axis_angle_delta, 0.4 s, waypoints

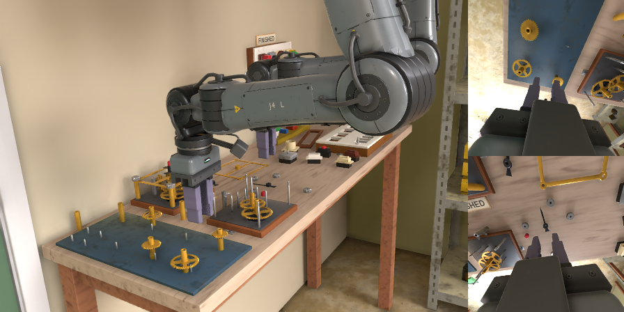R 359 -188 89, 0 0 -100, 1 -100 0, 26. L 271 211 93, 0 -1 -100, 7 -100 1, 26. Base. Camera -260 836 455, 55 -78 -30, -82 -56 -6

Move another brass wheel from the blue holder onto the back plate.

right position: 0.0 0.0 0.0
left position: -0.6 6.3 -2.3; rotation: 0.97 -0.10 0.22 0.4
base: 0.0 0.0 0.0
